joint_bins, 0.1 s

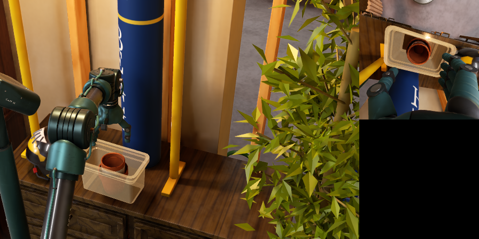R joints -75 36 71 -1 73 -94, 191 632 261, -1 0 -100, -98 18 1, 98, tips 0 -59 145, 35 57 147, 12 57 147, -12 57 147, -35 57 147. Camera 242 -829 1437, 11 79 -60, 99 -10 4

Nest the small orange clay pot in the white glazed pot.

done
